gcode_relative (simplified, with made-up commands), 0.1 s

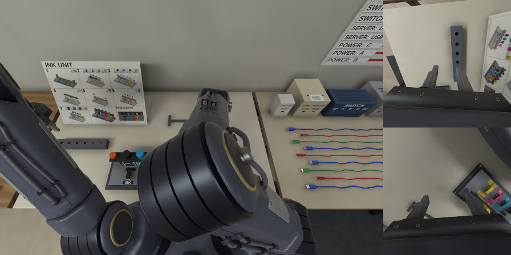R 346 -54 970, 0 1 -100, -70 71 1, 80. L 379 526 972, 0 0 -100, 98 -18 0, 38. Base. Head 0 57. Camera 42 2 1545, 54 0 -84, 0 -100 0

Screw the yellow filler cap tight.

T1 G91 G1 X2.9 Y-22.1 Z2.1 A0.1 B0.1 C3.8 S79.6
